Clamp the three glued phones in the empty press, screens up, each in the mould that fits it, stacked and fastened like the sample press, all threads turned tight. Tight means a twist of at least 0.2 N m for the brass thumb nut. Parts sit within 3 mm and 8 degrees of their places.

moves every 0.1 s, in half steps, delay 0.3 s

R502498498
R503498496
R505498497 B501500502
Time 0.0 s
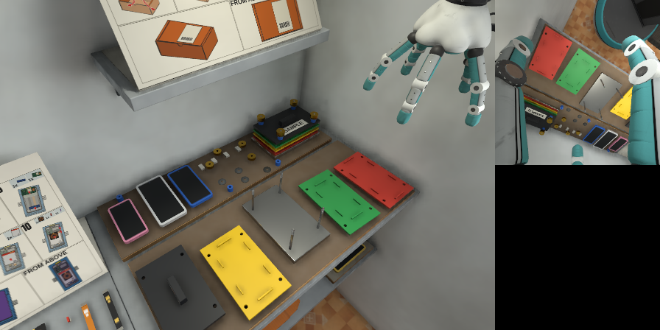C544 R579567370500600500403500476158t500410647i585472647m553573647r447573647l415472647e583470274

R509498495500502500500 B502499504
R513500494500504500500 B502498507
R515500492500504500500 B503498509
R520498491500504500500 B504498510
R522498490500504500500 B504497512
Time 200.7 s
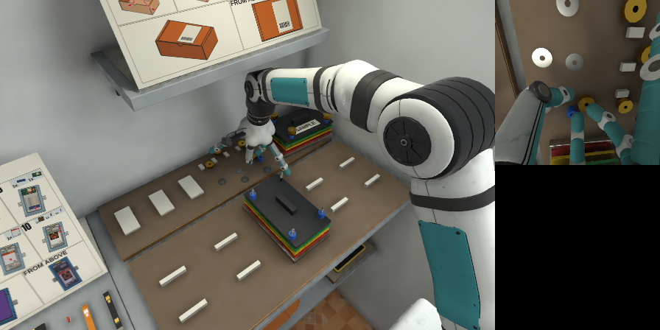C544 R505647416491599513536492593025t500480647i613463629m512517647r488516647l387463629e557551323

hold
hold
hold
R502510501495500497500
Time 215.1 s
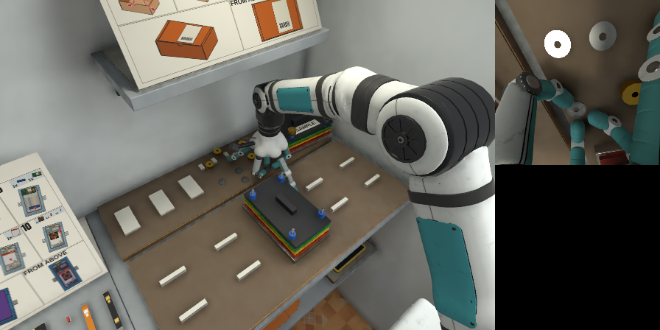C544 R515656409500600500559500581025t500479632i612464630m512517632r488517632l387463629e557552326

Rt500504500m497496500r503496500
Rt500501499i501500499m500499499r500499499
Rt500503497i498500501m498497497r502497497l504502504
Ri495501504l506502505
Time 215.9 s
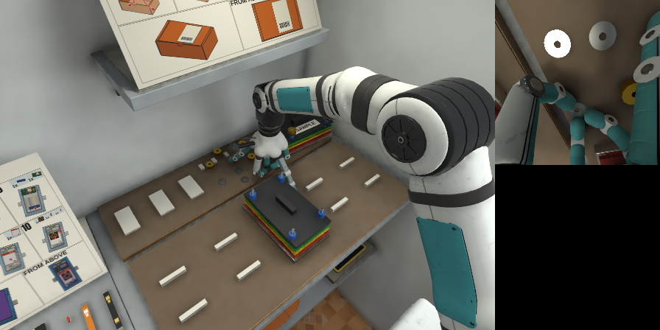C544 R515656409500600500559500581018t500483632i607465634m509514633r490514633l392465633e557552325

R507460493502500501500i497501502m499497498l506502504
R515452479504500505500i496501503l506502504
R525444464506500509500
R529436452508500510500l505502503
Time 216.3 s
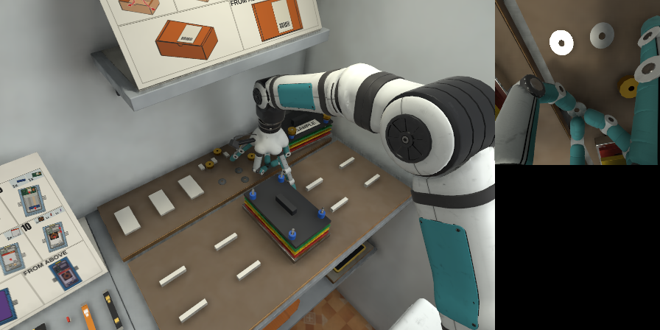C544 R515652409500600500559500581018t500483632i603467638m509514633r490514633l397466638e558551324

R525434447506500509500i500501500
R513448456502500504500
R500464465i501500499r502498498l503501501
R489474468497500498500i499500500
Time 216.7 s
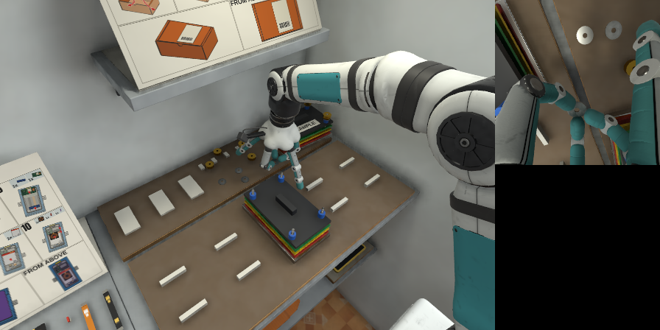C544 R520639400494600506559499581018t500483632i600467640m509514633r490514633l403469641e565543313

R482476461493500496500i498500501
R471474444493500493500i497501502
R460476428491500492500i496501502
R462486425493500493500
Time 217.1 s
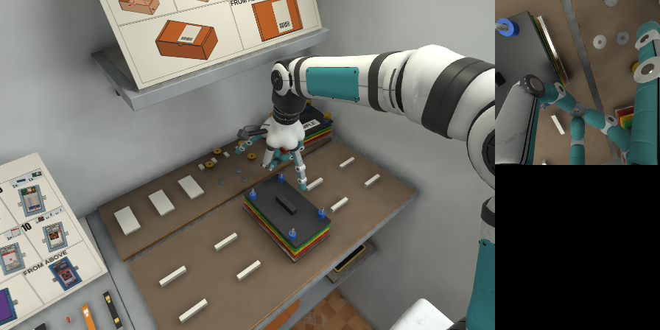C544 R519632392494600505559499581018t500483632i599468640m509514633r490514633l407470643e568539304

R469498436496500495500
R478504451i498501501
R486506466
R490506470
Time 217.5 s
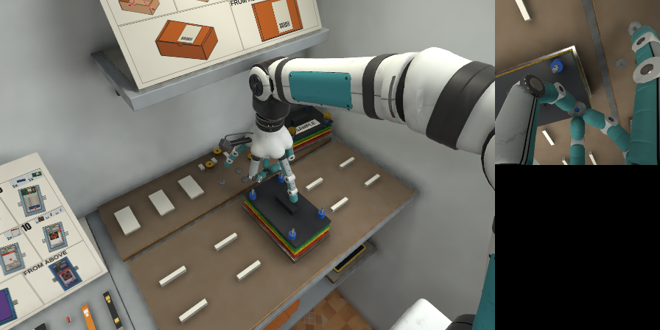C544 R511628378499600500559500581018t500483632i595469642m510514633r490514633l407470643e568537298

R491504473500498500500
R494502482
hold
hold
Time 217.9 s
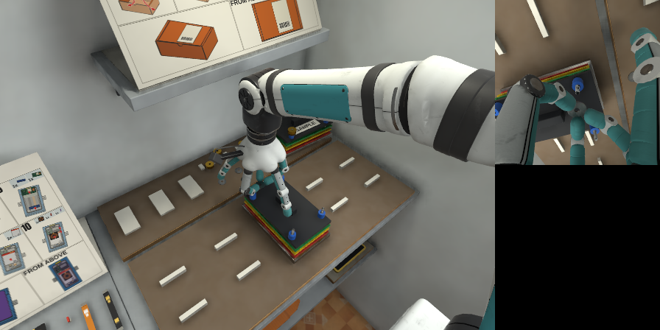C544 R508630370500600500559500581018t500483632i594470643m510514633r490514633l407470643e568536295

R504498500
hold
hold
R489500503
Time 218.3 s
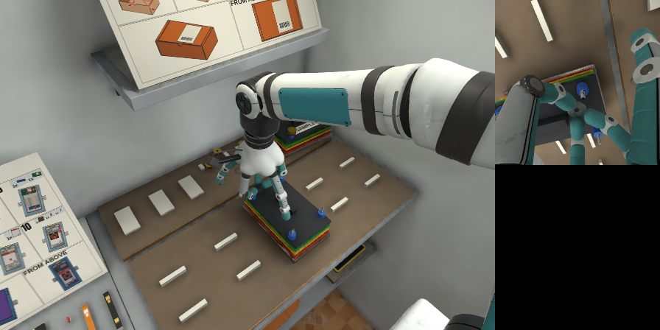C544 R507630369500600500558500581018t500483632i594470643m510514633r490514633l407470643e568536294

R478502505
R483504504
R496504502
R503504499
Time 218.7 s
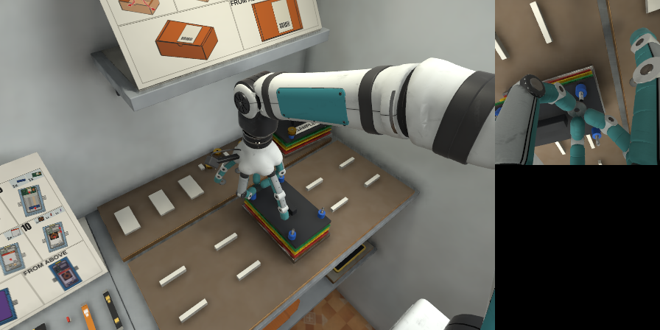C544 R505631369500600500558500581018t500483632i594470643m510514633r490514633l407470643e567537295

R506504499
R504506500
R504506500
R503514499
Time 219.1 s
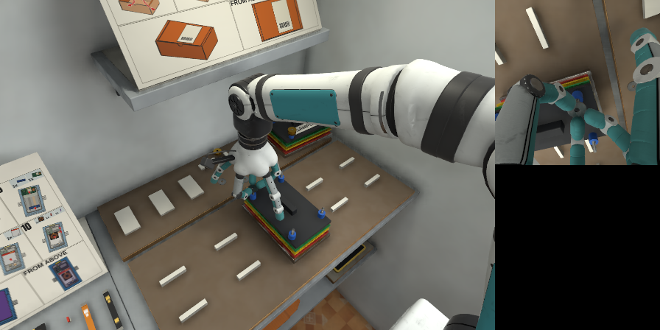C544 R504632369500600500558500581018t500483632i594470643m510514633r490514633l407470643e566537296

R503520499t500502499m499498499
R503516499500502500500t500501500m500499500r500499500
Rt500499500m500501500r499500500
Rr499501500
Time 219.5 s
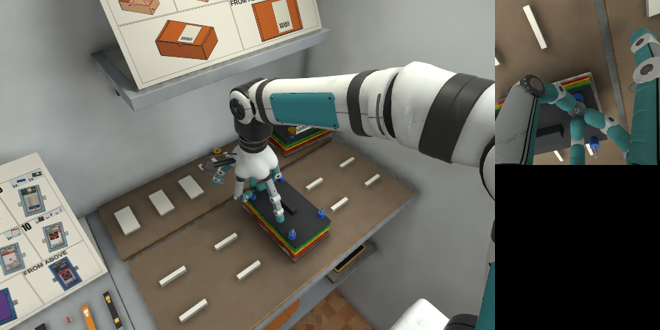C544 R504635370500600500558500581018t500483632i594470643m510514633r490514632l407470643e565537297

Rt500498500m501501500
Rt500496500i508497495m503504500r498504500l492497495
Rt500493500i512496492m505506500r496506500l486495491
Ri513496491l486495491
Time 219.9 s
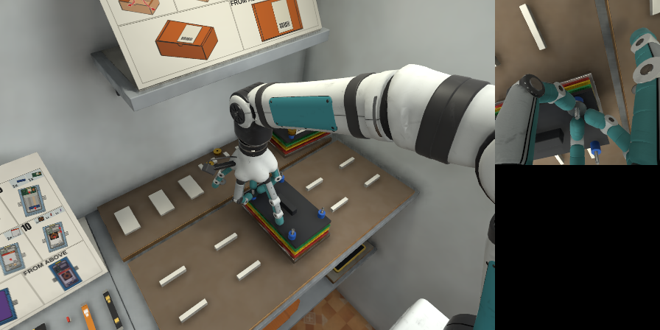C544 R504636370500600500559500581019t500482633i594470643m510514633r489514632l407470643e565537297

Ri511496492m503504500l488496492
R503496499i508497494l493498494
R503482499i505498495r499501500l495499496
R502466501500498500500
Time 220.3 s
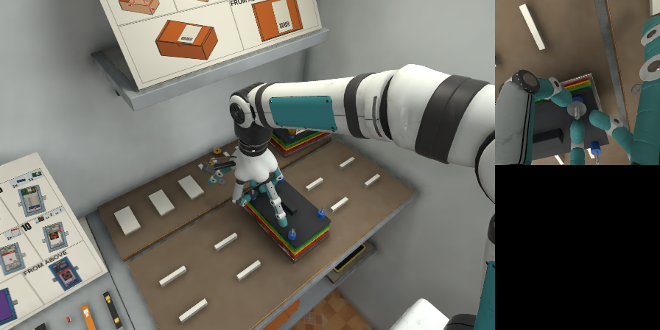C544 R504636370500600500559500581033t500475633i607465634m514520633r486520632l392465634e565537297

R503464511501490503500i501500498
R503470525501480506500i502499498
R508480536503472507500i502499498
R514492546506466509500
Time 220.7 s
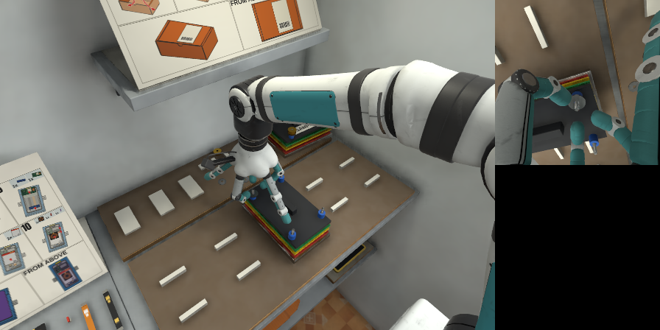C544 R504631371500600500556500583035t500475633i609465633m515521633r485520632l387464629e566537296

R522512563510456511500i504499496
R524530579514448511500
R514548579514446508500i504499496
R498558572508448502500i502499498
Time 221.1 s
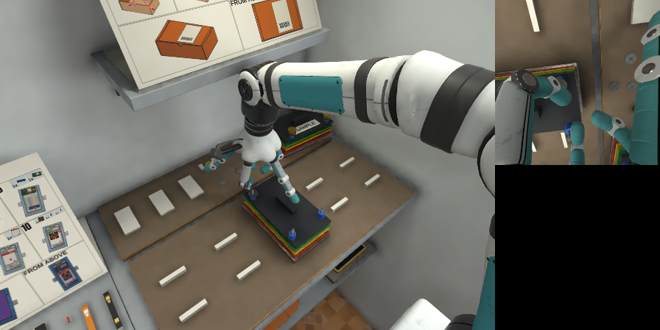C544 R505629379494600503537500593035t500475633i609464633m515521633r485521632l387464629e566537298

R475564553501452491500
R457562535494458482500
R459550517493468481500i504499496
R475534506497480486500
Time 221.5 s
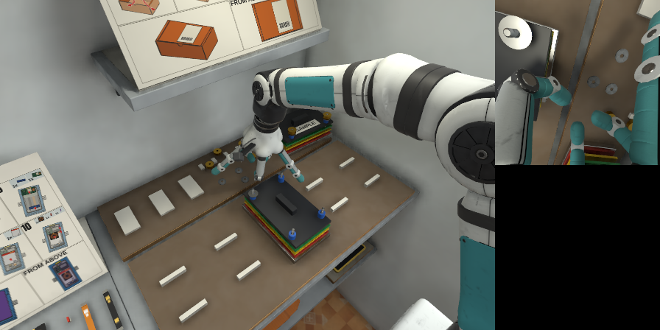C544 R506640395489599505499495600035t500475633i609465633m515521633r485521632l387464629e564541308

R488514500500490493500
R498502499
hold
hold
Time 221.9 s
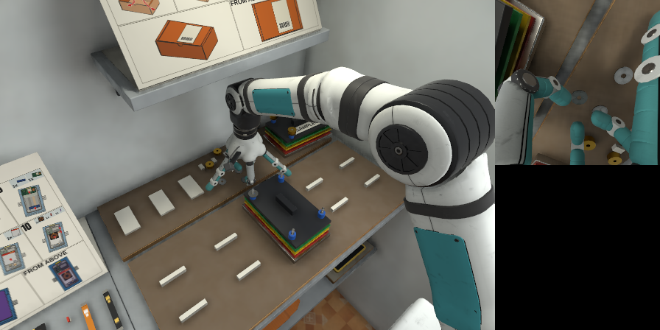C544 R499650399501600500477500597035t500475633i609465633m515521633r485521632l387464629e552551320

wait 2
R501512498
R500526500
R500528500
R503522499t500502500m499499500r501499500
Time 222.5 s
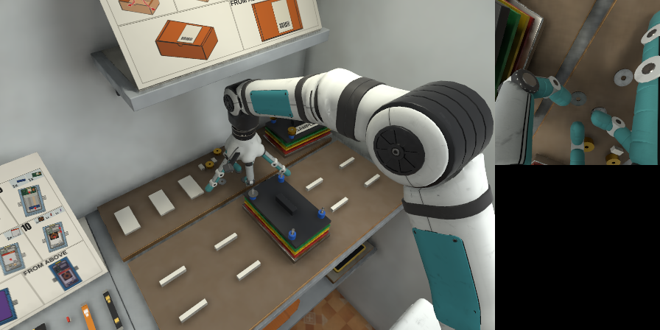C544 R499650399501600500477500597035t500475633i609465633m515521633r485521632l387464629e552551320

R504512498t500505500m497496500r503496500
hold
Rt500504500m497496500r503496500
Rt500504500m497496500r503496500
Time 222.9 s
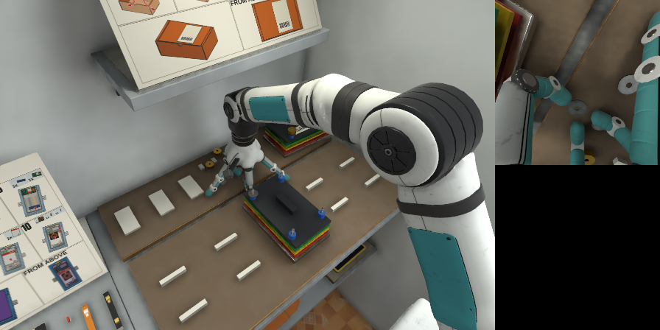C544 R499656399501600500477500597034t500475633i609465633m515521633r485520632l387464629e551552322

Rt500504500m497496500r503496500
Rt500504500m497496500r503496500
Rt500504500m497496500r503496500
Rt500504500m497496500r503496500
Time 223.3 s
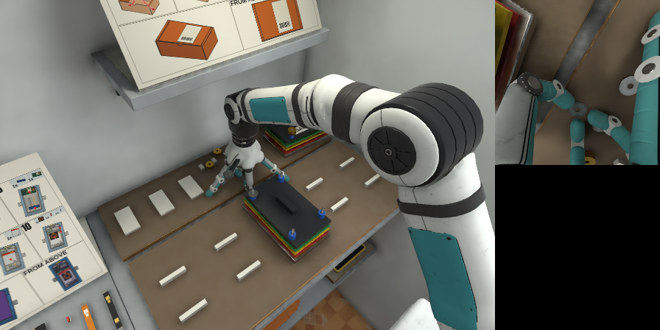C544 R499656399500600500477500597024t500480632i609465632m512517632r488516632l387464629e551552322

Rt500501499m500499499r501499499
Rt500503497i501499499m498498497r502498497l502500502
Ri498501502m498497497r502497497l506501505
Ri496501503l507502506
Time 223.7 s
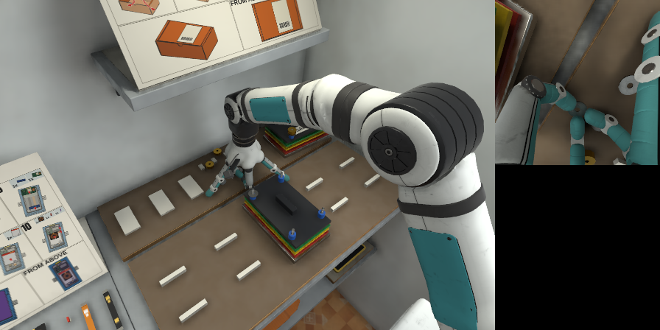C544 R499656399500600500477500597017t500484633i609465633m510514633r490513633l387464629e551552322

R501492498i495502504m498497498r502497498l506502505
R504482498i494502505l506502505
R505468496501500503500i494502505l506502505
R510454492502502504500
